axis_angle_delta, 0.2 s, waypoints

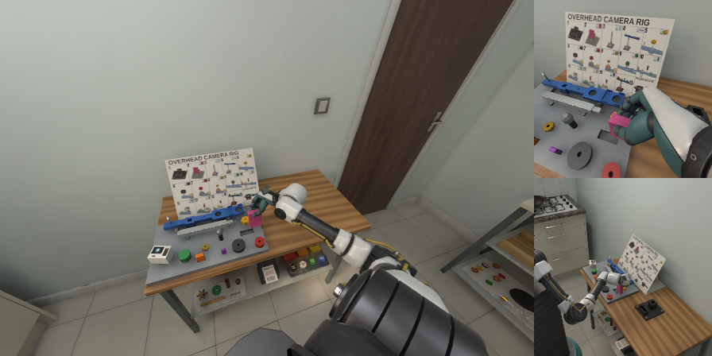R 488 -364 136, 22 52 -82, 92 -40 0, 17, tips 16 30 124, 21 61 126, 4 61 126, -13 60 122, -28 58 110. Base. Head -41 36. Camera 72 -62 710, 59 -53 -61, -66 -75 2

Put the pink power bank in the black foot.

position: -0.9 -5.0 1.3; gripper: 0.2; thumb: 0.1 2.3 -0.8; index: -0.1 -1.3 -0.5; middle: 0.0 -0.6 -0.3; ring: 0.1 -0.4 -0.2
base: 0.0 0.0 0.0
head: 0.1 0.0
